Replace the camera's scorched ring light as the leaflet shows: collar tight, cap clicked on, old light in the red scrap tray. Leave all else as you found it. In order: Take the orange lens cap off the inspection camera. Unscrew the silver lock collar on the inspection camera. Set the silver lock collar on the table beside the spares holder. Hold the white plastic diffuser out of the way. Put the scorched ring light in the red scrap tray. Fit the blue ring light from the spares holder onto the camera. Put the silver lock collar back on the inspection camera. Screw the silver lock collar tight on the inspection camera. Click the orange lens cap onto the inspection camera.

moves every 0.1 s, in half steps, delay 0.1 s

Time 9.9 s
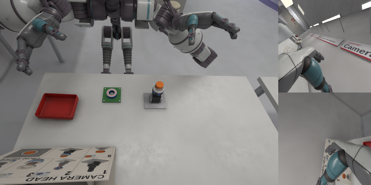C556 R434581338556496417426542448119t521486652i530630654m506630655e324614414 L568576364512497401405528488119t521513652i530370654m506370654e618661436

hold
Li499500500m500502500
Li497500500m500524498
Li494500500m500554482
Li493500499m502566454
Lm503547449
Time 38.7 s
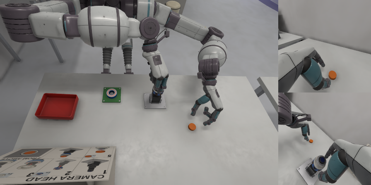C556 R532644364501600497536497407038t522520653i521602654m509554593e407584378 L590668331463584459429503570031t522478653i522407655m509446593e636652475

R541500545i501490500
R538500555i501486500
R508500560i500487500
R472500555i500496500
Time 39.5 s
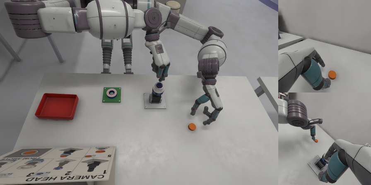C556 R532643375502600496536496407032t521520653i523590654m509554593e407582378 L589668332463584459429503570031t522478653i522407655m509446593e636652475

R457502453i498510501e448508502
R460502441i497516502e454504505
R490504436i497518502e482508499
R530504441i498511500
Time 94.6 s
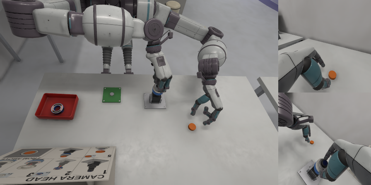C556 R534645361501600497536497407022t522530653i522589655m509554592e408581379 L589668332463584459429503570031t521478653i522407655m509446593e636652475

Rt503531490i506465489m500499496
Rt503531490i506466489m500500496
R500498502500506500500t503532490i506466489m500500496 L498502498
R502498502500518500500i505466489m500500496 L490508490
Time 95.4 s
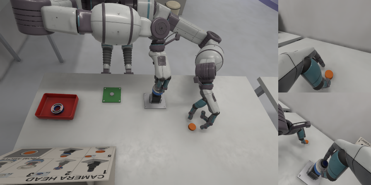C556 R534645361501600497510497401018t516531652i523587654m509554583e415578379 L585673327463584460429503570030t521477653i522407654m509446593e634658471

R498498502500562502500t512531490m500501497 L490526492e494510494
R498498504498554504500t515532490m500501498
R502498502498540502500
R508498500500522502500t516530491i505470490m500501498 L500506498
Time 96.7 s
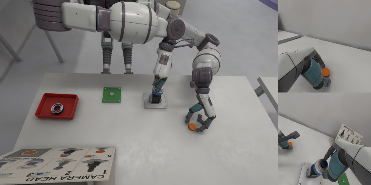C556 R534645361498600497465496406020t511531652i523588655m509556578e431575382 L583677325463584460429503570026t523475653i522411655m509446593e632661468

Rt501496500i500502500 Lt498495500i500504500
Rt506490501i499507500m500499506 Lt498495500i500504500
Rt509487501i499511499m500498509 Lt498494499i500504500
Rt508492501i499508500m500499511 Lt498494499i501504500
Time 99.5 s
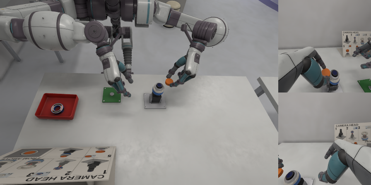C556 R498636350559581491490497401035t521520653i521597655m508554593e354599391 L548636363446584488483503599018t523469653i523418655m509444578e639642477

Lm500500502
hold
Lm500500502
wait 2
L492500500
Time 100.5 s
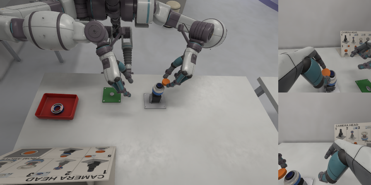C556 R498636350559581491489497401035t521520653i521597655m508554593e354599391 L542636362446583489484503599018t524470653i523417655m509444581e636647470

L468508493
L482512497
L494512500
L500514500
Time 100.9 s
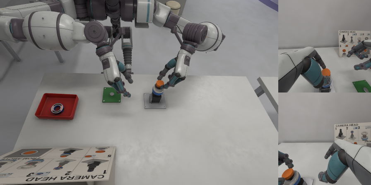C556 R498636350559581491490497401035t521520653i521597655m508554593e354599391 L538639361446584489484503599018t524470653i523417655m509444581e634650466

L502512500
L500508500
hold
hold
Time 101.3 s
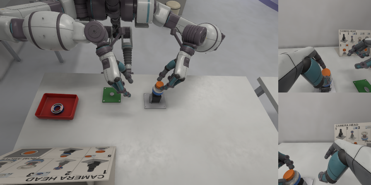C556 R498636350559581491490497401035t521520653i521597655m508554593e354599391 L538640361446583489484503599018t524470653i523417655m509444581e635650467

hold
L500506500t500492499i501509498
L500508500t500491499m500500499
L500512500t500490498i501511497
L500514500t500488497i502513497m500500498
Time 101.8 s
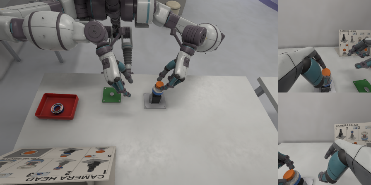C556 R498636350559581491490497401035t521520653i521597655m508554593e354599391 L538640361446583488484503599018t524469654i523418655m509444581e635650467

L500518500t500485496i502515496
L500518500t500484496i503517495
Lt500482496i503519495
L498516500t499481495i503521494
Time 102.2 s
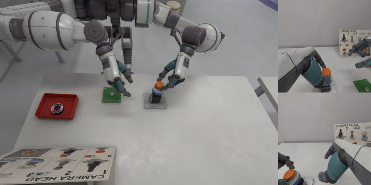C556 R498636350559580491490497401035t521520653i521597655m508554593e354599391 L538641361446583488484503599017t526468653i524418654m509444579e635650468

hold
hold
L498508500
L498504500
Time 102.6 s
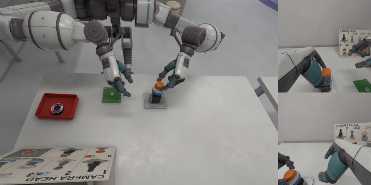C556 R498636350559581491489497401035t521520653i521597655m508554593e354599391 L538641361446583488483504599016t526468653i523418654m509444579e635650468

L498498498
L498494500
hold
L500496500t499483496i503519495
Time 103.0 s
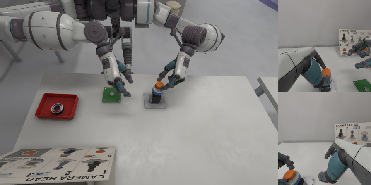C556 R498636350559581491490497401035t521520653i521597655m508554593e354599390 L538641361446584489483503599017t524468653i523418654m509444579e635650467

Lt500481495i504521494
Li503521494
Lt500485497i502516496
Lt500495499i501505499
Lt500501500i500499500
hold
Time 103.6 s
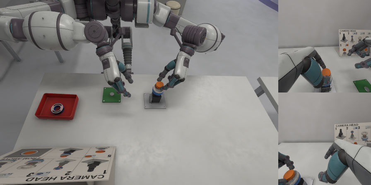C556 R498636350559581491490497401035t521520653i521597655m508554593e354599391 L538640361446584489483503599020t523470653i523416655m509444579e635650467

Li500499500
Lt500501500
Lt501503500i500498500
Lt500507500i499493500m500501504
Lt499509500i499489500m500501508
Lt498507500m500502509
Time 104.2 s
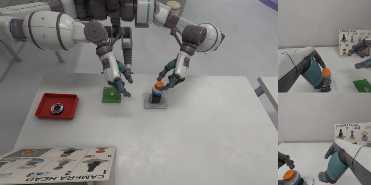C556 R498636350559581491490497401035t521520653i521597655m508554593e354599391 L538640361446583489484503599026t523475653i522411655m509445581e635650467

Lm500500508
Lm500500506
hold
hold
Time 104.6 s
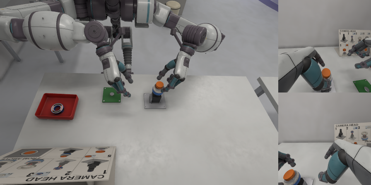C556 R498636350559581491489497401035t521520653i521597655m508554593e354599391 L538640361446583489484503599035t522480653i522404655m509446591e635650467

hold
L506494502
L516484504e508482514
L530470507e511470522
L544458509
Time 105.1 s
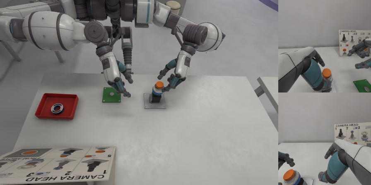C556 R498636350559581491490497401035t521520653i521597655m508554593e354599391 L540638361446584489484503599035t522480653i522404655m509446592e636647469

L562450512
L574446514
L582446514
L582446514
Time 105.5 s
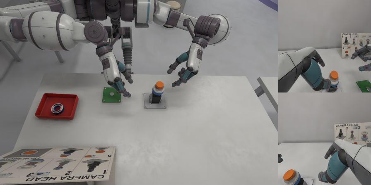C556 R498636350559580491490497401035t521520653i521597655m508554593e354599391 L551629363446584489483503599035t522480653i522404655m509446592e639640476

L572452512
L560462510
L542472505
L526482503
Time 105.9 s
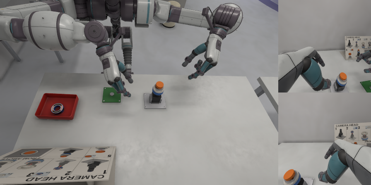C556 R498636350559580491490497401035t521520653i521597655m508554593e354599391 L566619366446584489484503599035t522480653i522404655m509446592e641630487

L512492502
hold
hold
hold
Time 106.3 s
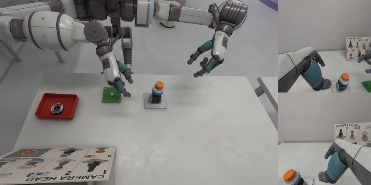C556 R498636350559581491490497401035t521520653i521597655m508554593e354599391 L569617367446584489484503599035t522480653i522404655m509446592e641628489

hold
hold
hold
hold
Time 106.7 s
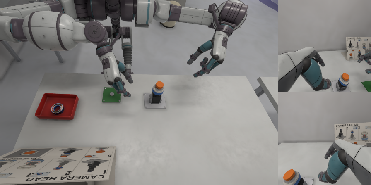C556 R498636350559581491490497401035t521520653i521597655m508554593e354599391 L569617367446584489484503599035t522480653i522404655m509446592e641628489

hold
hold
hold
hold
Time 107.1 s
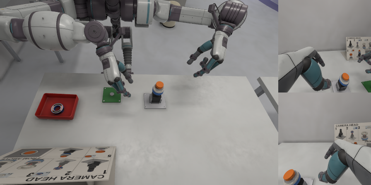C556 R498636350559581491490497401035t521520653i521597655m508554593e354599391 L569617367446584489484503599035t522480653i522404655m509446592e641628489

done
